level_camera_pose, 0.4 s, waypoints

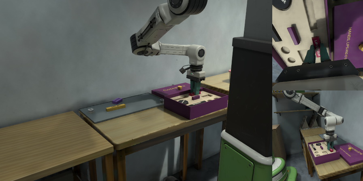R 319 471 1378, 0 100 -1, -55 1 84, 20. Base. Camera 535, -1 31 95, 100 2 0
R580618595500600499445501584020 B500500500

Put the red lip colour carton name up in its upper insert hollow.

R580618595500600498445502584042
